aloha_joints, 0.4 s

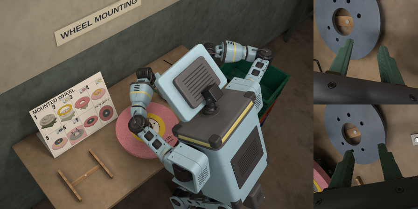R joints 94 89 -68 122 -75 62 52, 428 -346 107, 23 45 -86, -33 -80 -51, 38. L joints 102 -10 -67 56 -94 84 35, 511 -175 85, -22 -45 -87, 37 78 -50, 39. Torso joints 374. Base. Camera -182 931 1733, 31 -49 -81, -79 -61 6
[1.787, -0.171, -1.168, 0.986, -1.642, 1.468, 0.617, 0.35, 1.649, 1.547, -1.190, 2.129, -1.315, 1.075, 0.901, 0.34, 0.374, 0.000, 0.000, 0.000]

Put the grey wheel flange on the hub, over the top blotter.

[1.746, -0.162, -1.190, 0.984, -1.661, 1.432, 0.596, 0.35, 1.592, 1.551, -1.226, 2.112, -1.340, 1.015, 0.908, 0.34, 0.374, 0.000, 0.000, 0.000]
